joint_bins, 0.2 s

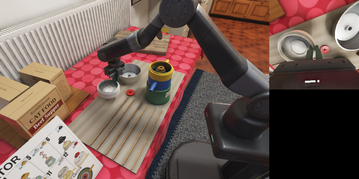R joints 13 61 59 0 60 21, 669 -211 110, 0 0 -100, -56 -83 0, 9. Torso joints 478. Base. Camera 458 432 687, 11 -71 -69, -99 -15 0

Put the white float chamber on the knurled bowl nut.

131 108 142 128 134 125 1 128 128 128 128
